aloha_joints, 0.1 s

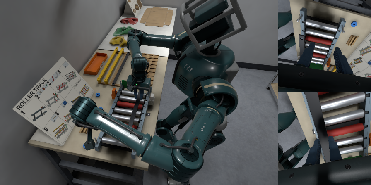R joints 94 9 -84 107 -85 97 21, 338 36 179, 1 -2 -100, 98 -22 1, 19. L joints 110 57 -96 84 119 -96 108, 477 292 263, -8 -33 -94, 98 -22 -1, 45. Torso joints 378. Base. Camera 338 681 843, 0 -71 -70, -100 0 0
[1.915, 0.997, -1.671, 1.470, 2.077, -1.683, 1.889, 0.41, 1.635, 0.162, -1.459, 1.865, -1.478, 1.686, 0.363, 0.17, 0.378, 0.000, 0.000, 0.000]

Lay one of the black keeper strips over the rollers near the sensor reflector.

[1.915, 0.997, -1.671, 1.471, 2.077, -1.683, 1.890, 0.41, 1.622, 0.043, -1.482, 1.803, -1.505, 1.659, 0.415, 0.08, 0.378, 0.000, 0.000, 0.000]
